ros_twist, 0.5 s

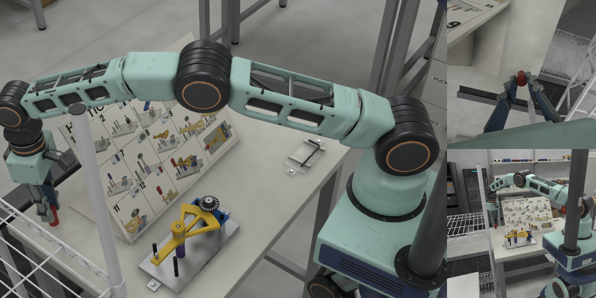R 639 307 80, 0 0 -100, -42 91 0, 23. Base. Camera -88 796 1008, 38 -62 -69, -86 -52 0

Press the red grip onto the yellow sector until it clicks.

twist: {linear: {x: -0.216, y: 0.001, z: 0.079}, angular: {x: 0.00, y: 0.00, z: 0.00}}
gripper: {position: 0.000}
cmd_vel: {linear: {x: 0.000, y: 0.000}, angular: {z: 0.000}}
